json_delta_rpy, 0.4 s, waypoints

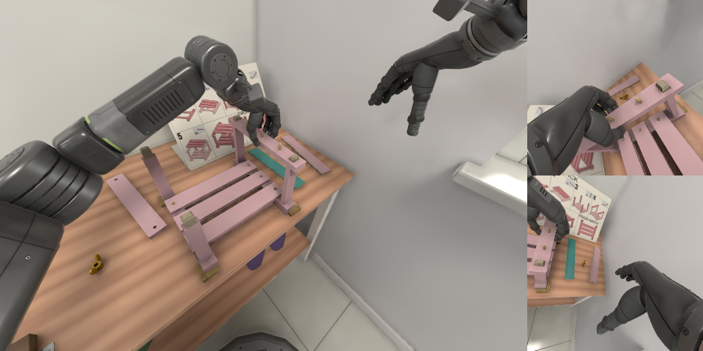R 464 -328 1088, 0 0 -100, 100 0 0, 96, tips 15 -12 123, 21 106 124, 4 106 125, -13 107 122, -28 104 102. L 578 -95 970, 2 -2 -100, -49 87 -2, 29, tips 15 -25 123, 21 -70 125, 4 -70 125, -12 -70 121, -27 -67 109. Base. Camera 161 -17 1262, 69 -14 -71, -17 -99 3

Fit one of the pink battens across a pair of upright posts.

{"right": {"position": {"x": 2.8, "y": -0.4, "z": -0.7}}, "left": {"position": {"x": 0.6, "y": 0.3, "z": -1.5}, "rotation": {"roll": 0.1, "pitch": 0.0, "yaw": 0.0}, "grip": 0.32, "thumb": {"thumb_x": 0.2, "thumb_y": 1.4, "thumb_z": 0.1}, "index": {"index_x": 0.1, "index_y": -1.2, "index_z": 0.0}, "middle": {"middle_x": 0.0, "middle_y": -1.2, "middle_z": 0.1}, "ring": {"ring_x": -0.1, "ring_y": -1.2, "ring_z": 0.2}, "little": {"little_x": 0.0, "little_y": -1.5, "little_z": 0.0}}, "base": {"forward": -0.2, "left": -0.1, "turn_left": 0.0}}
